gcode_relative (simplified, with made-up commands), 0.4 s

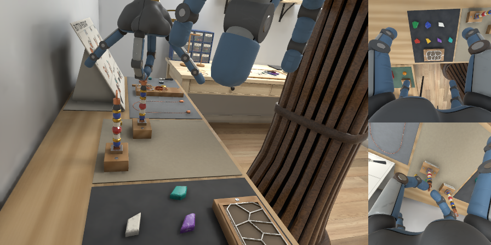R 690 -122 161, 0 0 -100, 65 76 0, 14, tips 0 -16 163, 145 0 158, 0 17 163, -145 0 157. L 752 279 292, 11 -4 -99, 38 -92 8, 195, tips 0 110 179, 110 0 179, 0 -110 179, -110 0 179. Camera 952 411 319, -55 -72 -42, -82 56 12

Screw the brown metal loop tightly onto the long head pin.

T1 G91 G1 X0.5 Y-0.3 Z-5.2 A0.1 B0.0 C0.3 S12.4
T1 M100 (thumb) 0.0 0.9 -0.1
